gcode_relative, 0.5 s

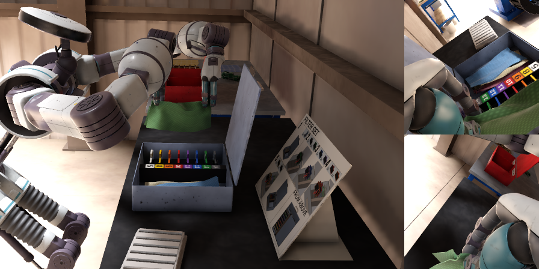R 498 -65 1094, 0 -1 -100, 0 100 -1, 0, tips 22 54 150, 31 71 154, 6 67 152. L 682 -67 1093, -1 1 -100, 2 100 1, 0, tips 23 -52 151, 32 -69 154, 6 -64 152. Base. Camera 593 -1654 1535, 4 94 -34, 100 -3 3

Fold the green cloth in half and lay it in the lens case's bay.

T1 G91 G1 X1.5 Y-74.0 Z-0.9 A0.2 B0.3 C0.0 S0.0
T2 G91 G1 X1.4 Y-75.0 Z-0.7
